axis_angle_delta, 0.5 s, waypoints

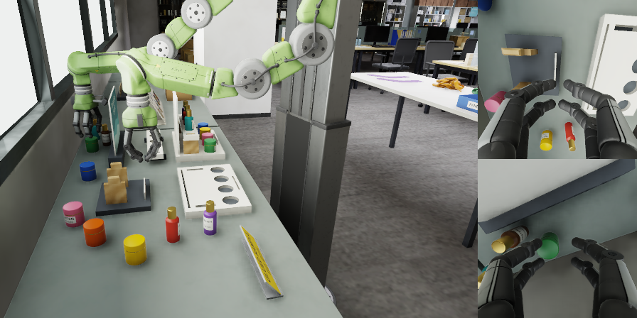R 565 -475 88, 0 0 -100, 59 81 0, 45, tips 18 -31 147, 18 30 147, -18 30 147, -18 -30 147. L 477 -28 139, -1 1 -100, -97 24 1, 10, tips 18 17 145, 18 -10 144, -18 -10 144, -18 10 144. Base. Camera 708 912 536, -46 -79 -39, -87 49 3

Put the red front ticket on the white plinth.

right position: 0.0 0.0 0.0; gripper: 4.6; thumb: 0.0 0.0 0.1; index: 0.0 0.0 0.0; middle: 0.0 0.0 0.0; ring: 0.0 0.0 0.0
left position: 0.1 -1.2 -5.9; rotation: -0.24 -0.35 -0.91 1.4; gripper: 2.1; thumb: 0.0 0.2 0.1; index: 0.0 -0.9 0.3; middle: 0.0 -0.9 0.3; ring: 0.0 0.9 0.3
base: 0.0 0.0 0.0
